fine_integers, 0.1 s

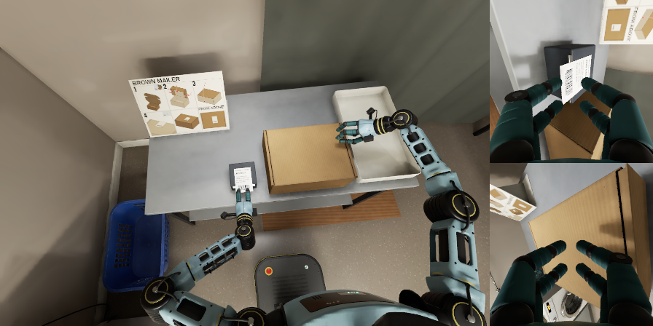R 670 -200 218, 22 66 -72, -22 -68 -70, 12, tips 18 -14 131, 19 14 131, -19 14 131, -19 -14 131. L 490 227 109, 82 -3 -57, 57 -2 82, 24, tips 19 20 131, 19 -20 131, -19 -20 131, -19 20 131. Base. Camera 257 218 1060, 37 -1 -93, -10 -99 -3
66981,-19976,21776,-23476,3743,-1557,1181,1839,-1402,13111,1857,1399,13089,-1857,1388,13120,-1857,-1366,13106,49014,22691,10883,16671,16095,8329,2369,1859,2019,13103,1857,-1970,13096,-1857,-1963,13125,-1857,2013,13092,0,0,0

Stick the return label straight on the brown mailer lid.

67016,-19981,21748,-23473,3736,-1559,1223,1840,-1359,13129,1857,1452,13109,-1857,1425,13132,-1857,-1402,13118,50137,22180,8213,16443,16386,8594,2407,1859,1966,13113,1857,-2003,13106,-1857,-1997,13134,-1857,1969,13099,25,-9,0
